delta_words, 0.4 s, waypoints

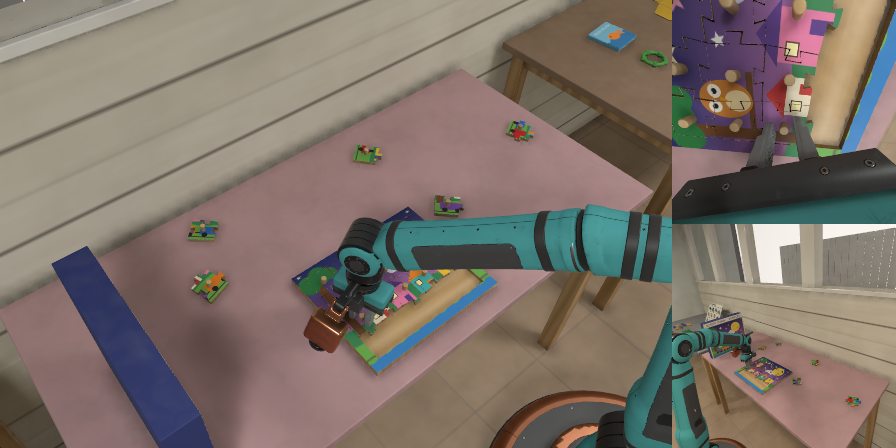R 56 1071 681, 0 100 0, 85 0 -53, 26. Camera 1099, 0 76 66, 100 0 0

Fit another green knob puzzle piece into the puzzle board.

R right 1 up 28 away 15 cw 5
